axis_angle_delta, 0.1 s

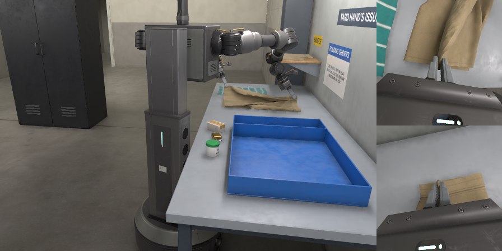R 577 -515 884, 11 -57 -82, -95 -31 9, 6. L 550 -69 915, -13 -53 -84, -90 -30 33, 9. Base. Camera -1389 -789 1359, 83 44 -34, 47 -89 0

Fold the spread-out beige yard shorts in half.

right position: 0.1 0.0 -0.2; rotation: -0.25 0.97 0.00 1.3; gripper: 0.4
left position: 0.2 0.1 -0.3; rotation: -0.34 0.94 0.03 0.7; gripper: 0.5
